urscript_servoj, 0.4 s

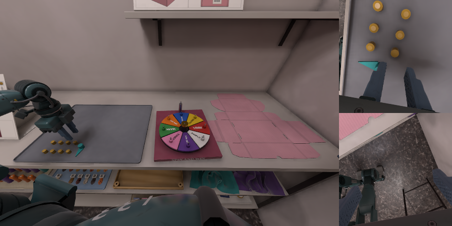R joints -6 108 18 114 -69 93 -152, 353 -398 1053, 0 0 -100, 0 -100 0, 110. L joints 99 103 -99 111 -92 90 -65, 300 514 919, 1 -1 -100, 96 29 0, 29. Torso joints 363. Base. Head 16 40. Camera 111 23 1301, 74 21 -64, 27 -96 0
servoj([-0.0995, 1.8898, 0.3066, 1.9832, -1.2003, 1.6195, -2.6543]) # right
rq_move(0) # right
servoj([1.7263, 1.8050, -1.7319, 1.9362, -1.6024, 1.5675, -1.1412]) # left
rq_move(188) # left
set_torso([0.363])
set_base([0.000, 0.000, 0.0000])
set_head([0.2750, 0.6977])

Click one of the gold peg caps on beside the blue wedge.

servoj([-0.1001, 1.8882, 0.3052, 1.9847, -1.2020, 1.6187, -2.6535]) # right
servoj([1.7130, 1.8250, -1.7498, 1.9170, -1.6157, 1.5394, -1.1782]) # left
set_base([0.000, 0.000, 0.0001])
